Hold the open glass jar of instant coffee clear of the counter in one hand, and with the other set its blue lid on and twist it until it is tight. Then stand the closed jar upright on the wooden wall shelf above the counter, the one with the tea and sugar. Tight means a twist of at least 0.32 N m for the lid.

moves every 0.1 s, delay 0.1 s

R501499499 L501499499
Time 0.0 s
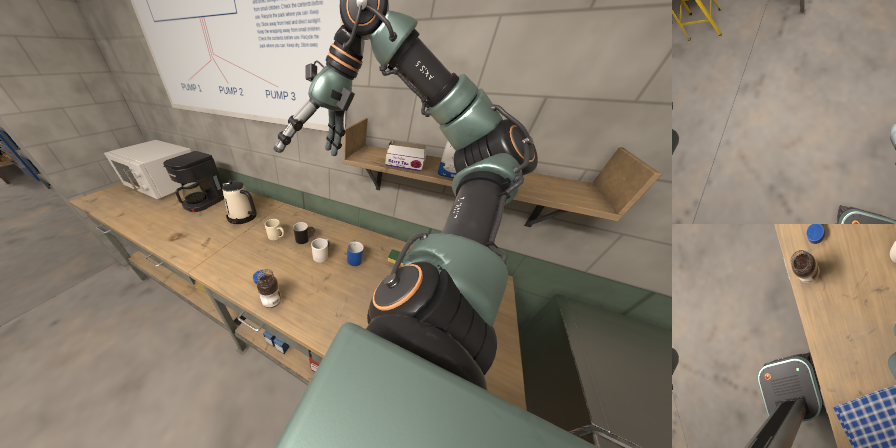C537 R488537372457590507566526571126t500425646i512574647m488574647e571534347 L372509156433573511530513595126t500575645i512426647m488426647e462514111

R501501499e500502500 L501501499
R501507499e500508500 L501507499e500508500
R500514499e500515500 L501515499e500515500
R500521499e498525503 L500521499e499522499
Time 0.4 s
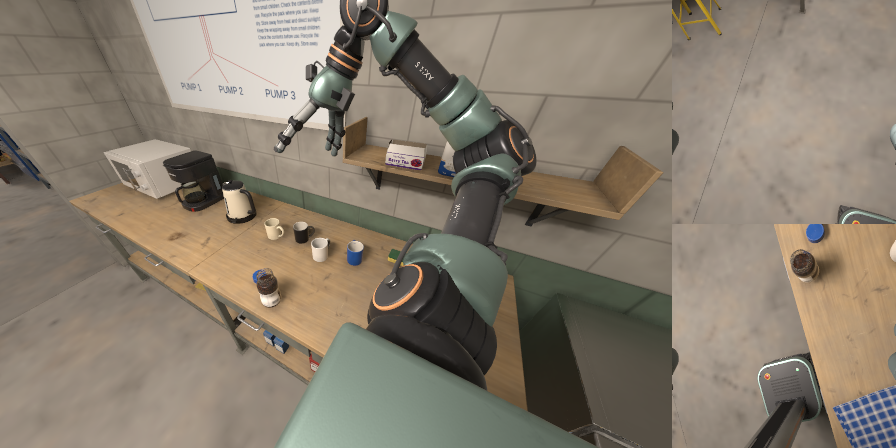C537 R488537372457590507566526571126t500425646i512574647m488574647e571534347 L372509156433573511530513595126t500575645i512426647m488426647e462513111

R501526499e492539510 L500526499e496528497
R501525500e493537509 L501525500e497527497
R500523500e496528504 L501523500e499524499
R501520500e501520499 L501520499e501520500
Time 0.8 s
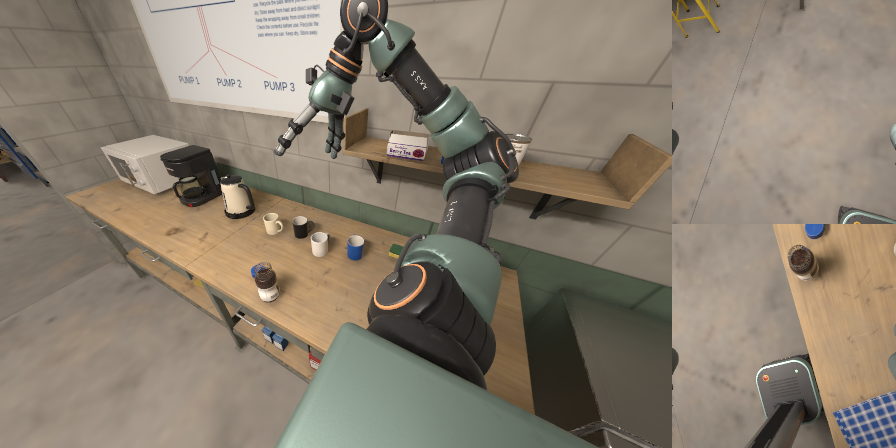C537 R488539372457590507566526571126t500425646i512574647m488574647e569540350 L372510156433573511530513595126t500575645i512426647m488426647e460516110

R502521499e498524502 L501521499e500522500
R502520498e500521500 L501520499e500521500
R501520498e500521500 L501520499e500521500
R501519499e501518499 L501519499e501519501
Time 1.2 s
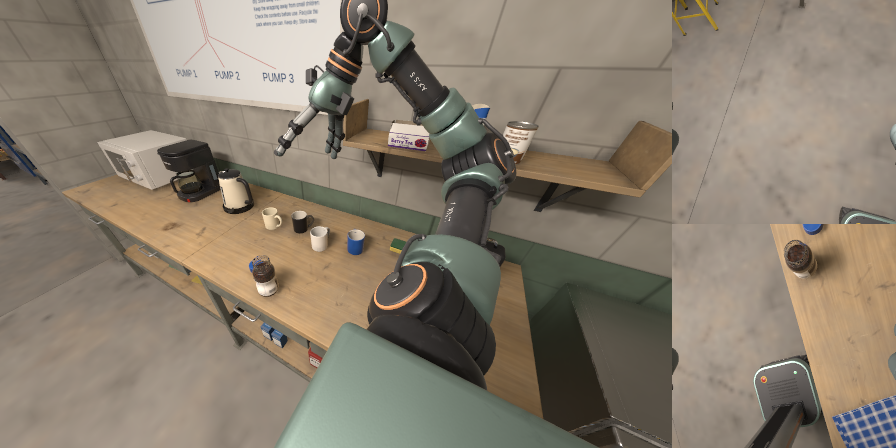C537 R488539372457590507566526571126t500425646i512574647m488574647e568540351 L372510156433573511530513595126t500575645i512426647m488426647e460516110

R501520500e501520499 L501520499e501520500
R501518500e505511494 L501518499e503517502
R501513499e510498487 L501513499e506512505
R501506499e508495490 L501506499e505505504
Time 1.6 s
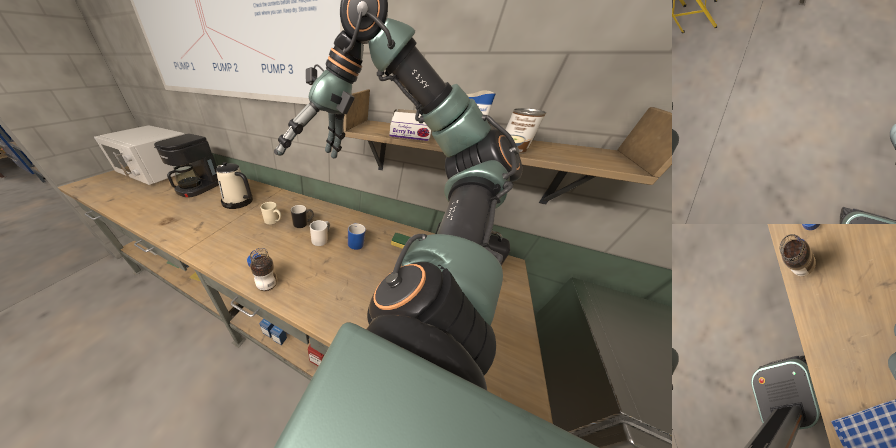C537 R488538372457590506566526571126t500425646i512574647m488574647e571536348 L372509156433573511530513595126t500575645i512426647m488426647e461515111

Re502498497
hold
hold
hold
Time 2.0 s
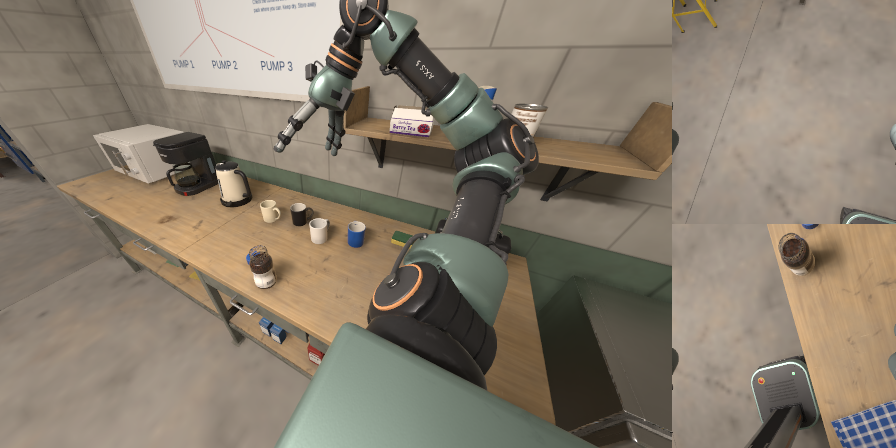C537 R488537372457590507566526571126t500425646i512574647m488574647e571534347 L372509156433573511530513595126t500575645i512426647m488426647e462514111

R493506502493503501500t500502500i500498500m500498500 L496507510507499496500t500497500i500503500m500503500
R484513505485507503500t500504501i500497501m500497501 L491515520515498490500t500495500i500505500m500505500
R475521511477511504500t500516505i500488504m500488504 L486523532522496484500t500495500i500505500m500505500
R468527514472514505500t500504501i500497501m500497501 L483527539527495480500t500496500i500505500m500505500
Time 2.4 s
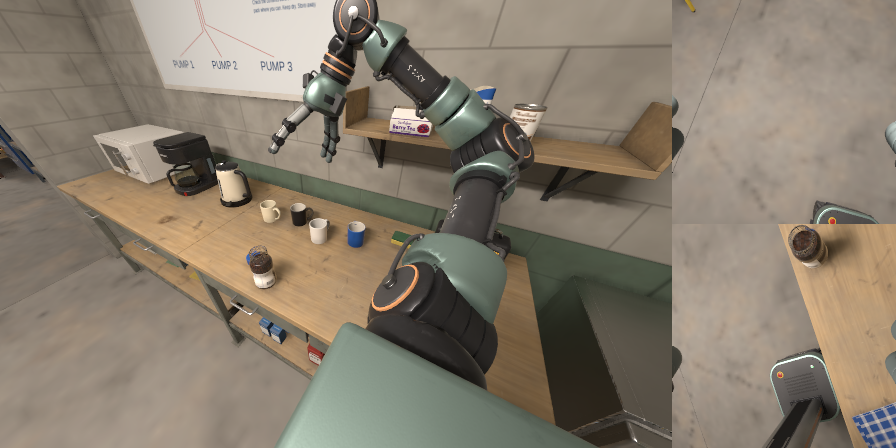C537 R483541373455589497569537562126t500428646i512571647m488571647e569534348 L370513162439577520528497596124t500571646i512430647m488430647e459513112

R467530516471517505500t500515504i500488503m500488503 L482528542529493478500t500498501i500502501m500502501
R469530516471518505500t500497499i500503499m500503499 L484527541529493477500t500486503i500510502m500510502
R472528515472518505500t500510501i500493501m500493501 L487525538527492477500t500498501i500502501m500502501
R474528513472519505500t500495497i500504498m500504498 L489524536527492476500t500487503i500511502m500511502
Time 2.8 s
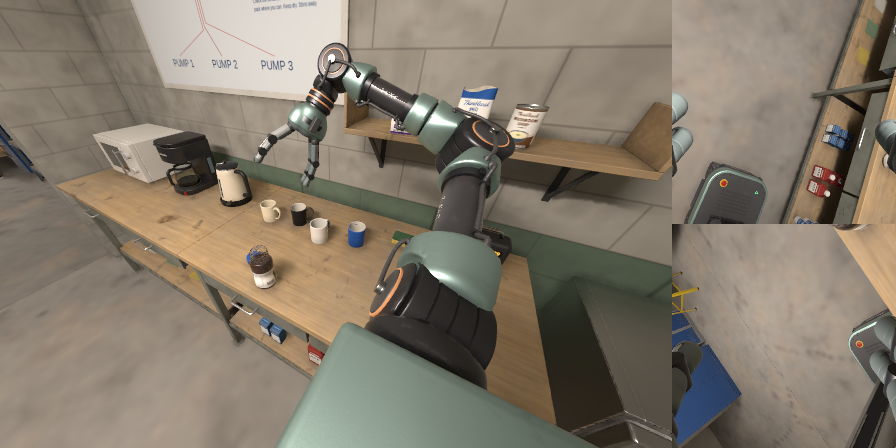C537 R470553379445579472576561522110t500437649i512564649m488564649e564534351 L364525180462580548510453587109t500563648i512437648m488437648e449512114

R475528513472519505500t500507500i500494500m500494500 L489523535527492476500t500505497i500496498m500496498
R475529513472519505500t500488496i500508497m500508497 L489524535527492476500t500495500i500503500m500503500
R475530513472520506500 L489525535526492475500t500508497i500494498m500494498
R477529512473520506500 L489525532525492475500
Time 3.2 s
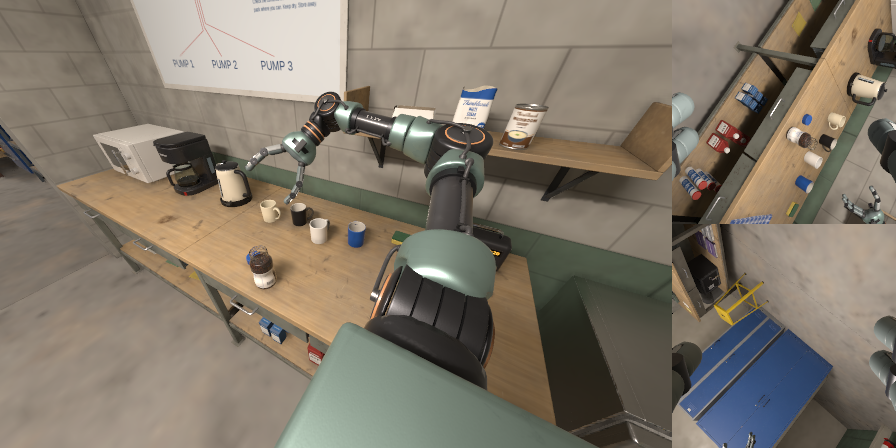C537 R458565385430560461571566474112t500436647i512565648m488565648e559537355 L359535196482566573478425562105t500561647i512438648m488438648e437518116

R480528512473520506500t500496499i500503499m500503499 L491524530525492474500
R482527512474520505500 L493523529525491475500
R483528511473521505500 L494524528525490474500
R485527510473521505500 L494523525524490474500
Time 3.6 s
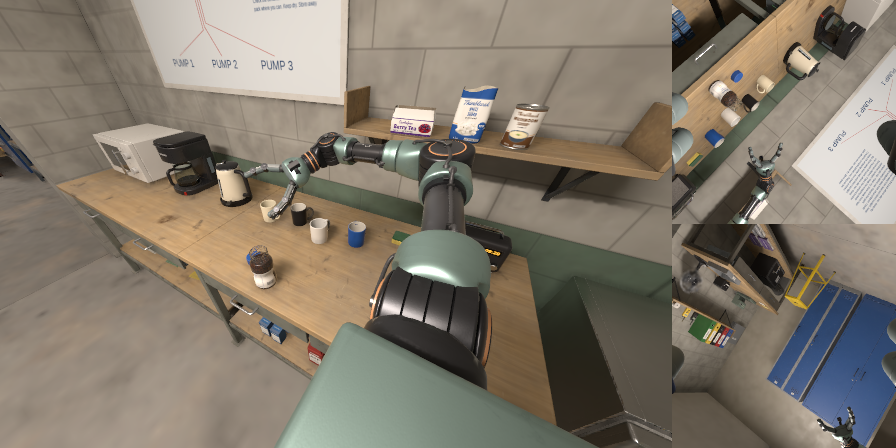C537 R448579391413535466549549428124t500429645i512570647m488570647e556545357 L355546212493537593438425525115t500567645i512435647m488435647e427532115

R488526509473521505500 L496523523524490474500
R489526510473522504500 L497523522524489473500
R491526510473522503500 L499522520523489472500
R494524509474521502500 L500521517521490472500e498535499
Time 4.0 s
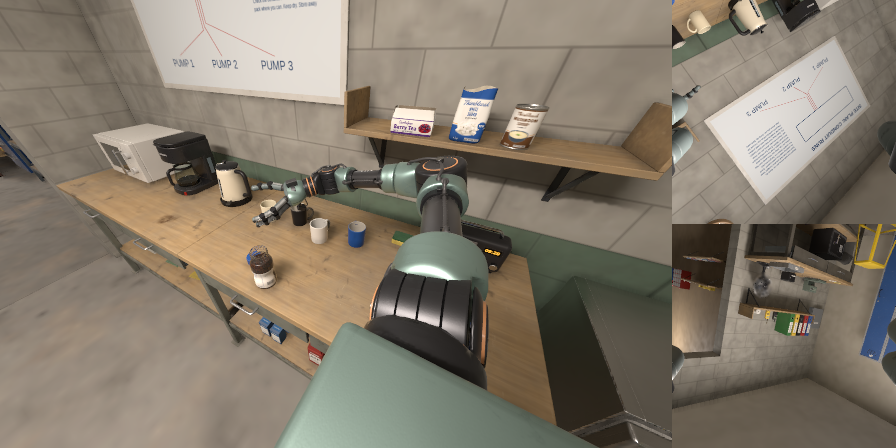C537 R443590396403519484519517403124t500429645i512570647m488570647e558554357 L353555221487508599412453492116t500567645i512435647m488435647e423549114

R495523508474521502500e504515498 L501521515520489472500e500527499
R497522508474520501500e503508499 L502520512519489472500e502529499
R499521507475519500500e501502500 L503519510517490473500
R500519506475519500500e500501500 L504518509516491473500
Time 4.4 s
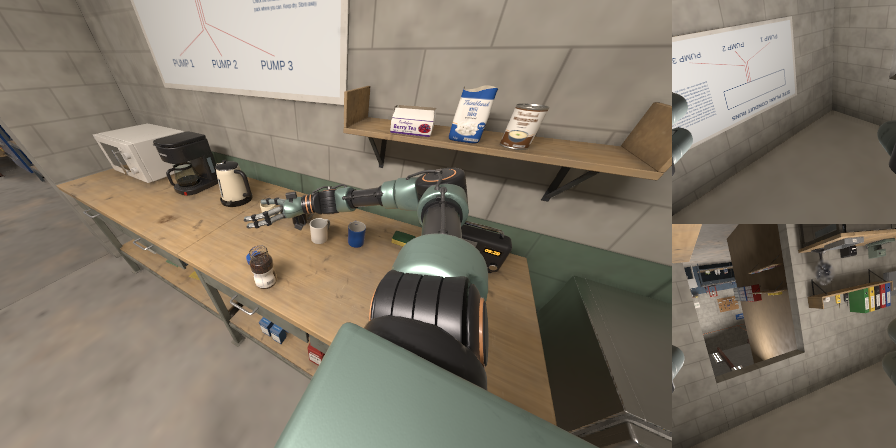C537 R441599401401516506491479403124t500429645i512570647m488570647e559559357 L352563227471490595405497470116t500567645i512435647m488435647e423563113

R501519506474519499500e500499500 L504518509516491471500
R503519506473519499500e501503499 L505519508516491470500
R505520506472519498500e503507498 L506520509516492468500
R506519506471519498500e505514497 L506520510515493467500
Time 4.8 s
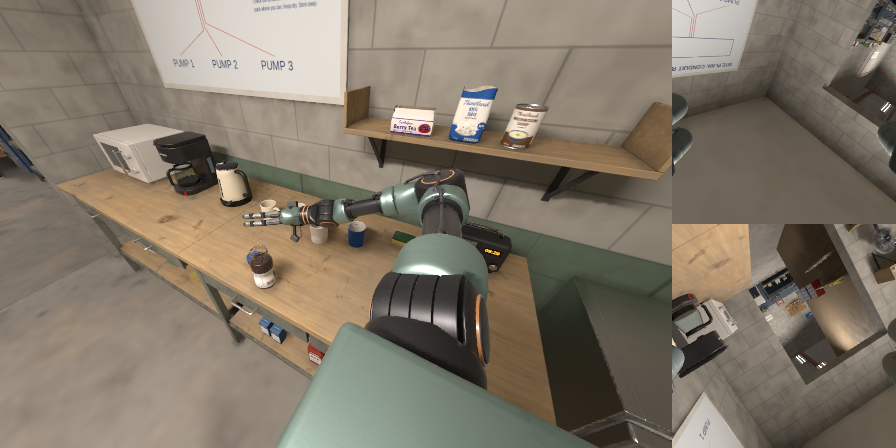C537 R441607404405522523468449420124t500429645i512570647m488570647e560559357 L353570231455485588415539464116t500567645i512435647m488435647e427579115

R506515505475515498500 L505516509512495472500
R504512502481510498500 L504512507509497479500
R504508501486507498500 L503509505506499485500
R504506501488507498500 L503509504506499486500
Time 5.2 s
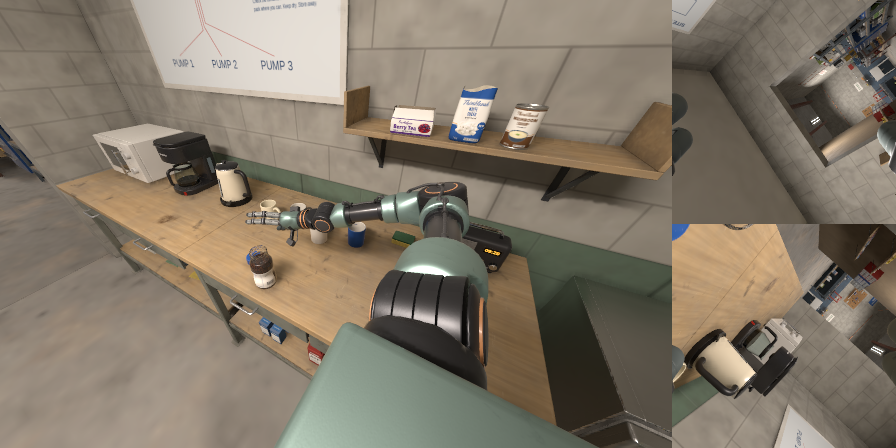C537 R443615406412535532453427450124t500429645i512570647m488570647e562566355 L354578235444490583440574469116t500567645i512435647m488435647e432599123

R505505502488507499500e500504499 L503509504506499486500e505519513
R507509502482509498500e499502501 L504513509508500480500
R509515503474511497500e499508500 L504519515510501472500
R510516503469512497500e499517497 L504522521512502467500
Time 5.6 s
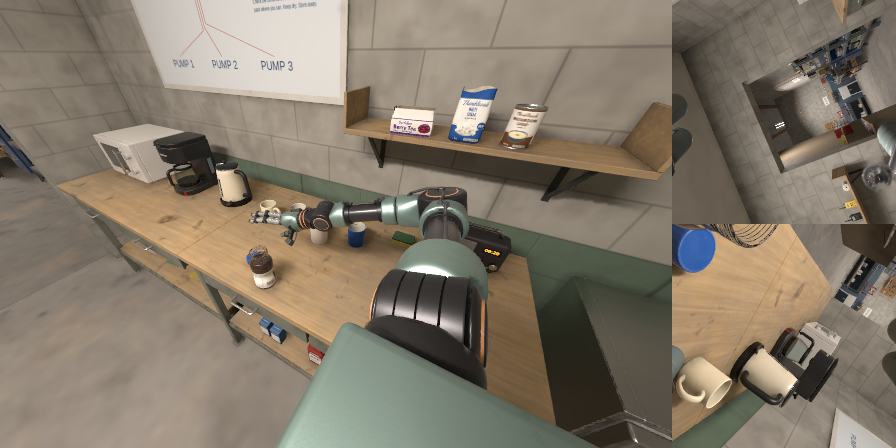C537 R445620408418547532446419478124t500429645i512570647m488570647e562569355 L355584240442498582466591478116t500567645i512435647m488435647e435611132

R512517502468512498500 L504525525512503466500
R513517501468511499500 L503526529512505465500
R513516499467510500500 L503526533511507465500
R512515498467508501500 L503526535511508465500
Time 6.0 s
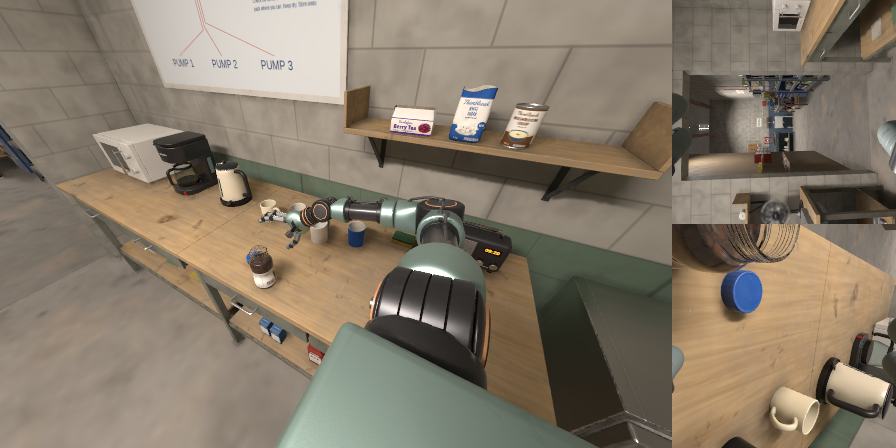C537 R450627408423560520445421526124t500429645i512570647m488570647e560576353 L357595252450511586514599495116t500567645i512435647m488435647e438625153

R512514496466508503500 L502527538510509465500
R511514495467507505500 L502526540509509465500
R510513494467506506500 L502526541508509465500
R508514492466506508500 L503527543508509464500
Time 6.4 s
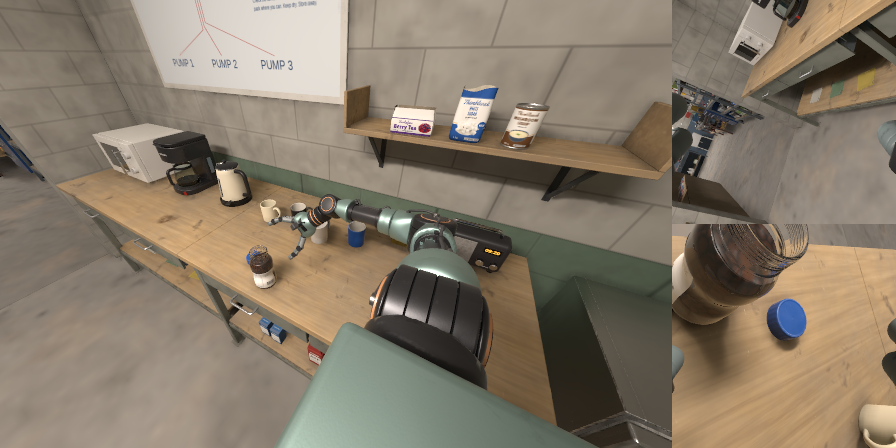C537 R455634406420559498454440566124t500429645i512570647m488570647e557586351 L358607269470520593561579503116t500567645i512435647m488435647e437629176

R507514491467506509500 L503527544507509465500
R506514490468506510500 L504526544506508464500
R504513489469505511500 L505525544504508464500
R503512487471505512500 L507523541503507467500
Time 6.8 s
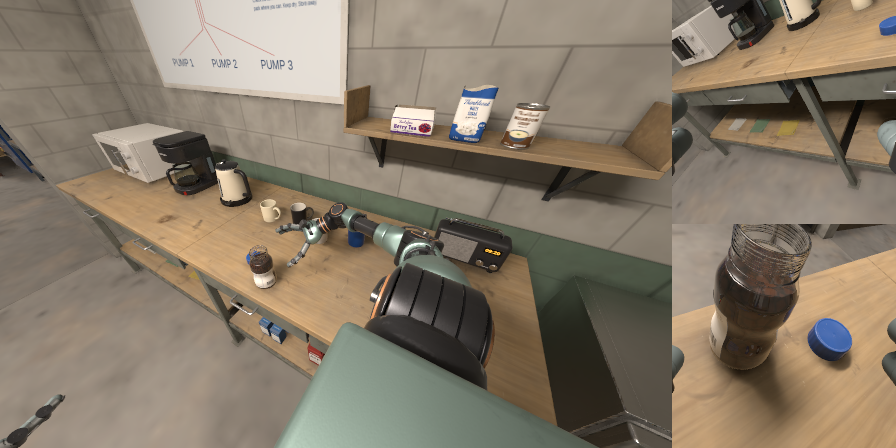C537 R456639403412544482466468588124t500429645i512570647m488570647e552594348 L360617286490521597590544500116t500567645i512435647m488435647e434627190

R502511487474504512500 L508520537502506470500
R501508489480503509500 L509515528501505476500
R500505491485502507500 L508510519500504483500
R500501495492501504500 L505505509500502491500
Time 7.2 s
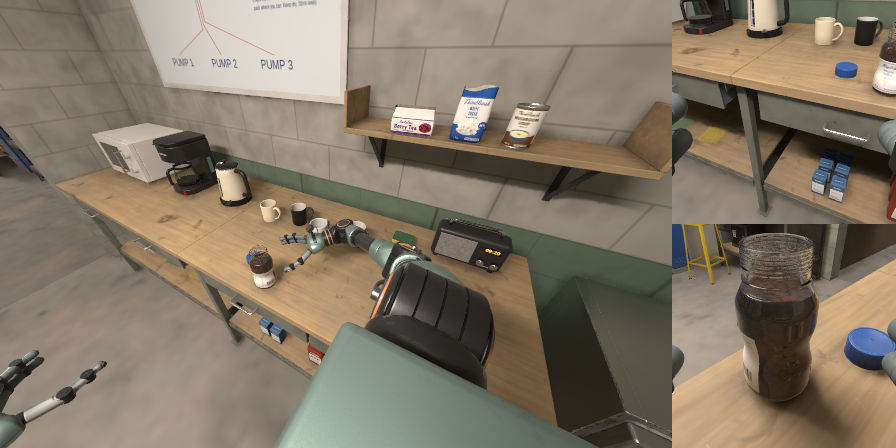C537 R457643398406523475474496596124t500429645i512570647m488570647e546603345 L364625301507519598600506492116t500567645i512435647m488435647e429621203

R501500496 L503501503500500496500
hold
R501499498500500500500
R501498499
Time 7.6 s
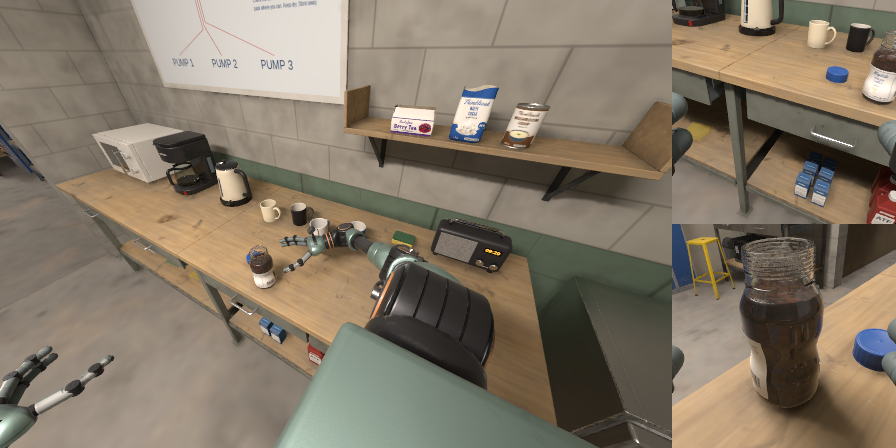C537 R457644397405519475474500597124t500429645i512570647m488570647e544604344 L365626303509519598600500491116t500567645i512435647m488435647e428620205

hold
hold
hold
R501497497 L500498496
hold
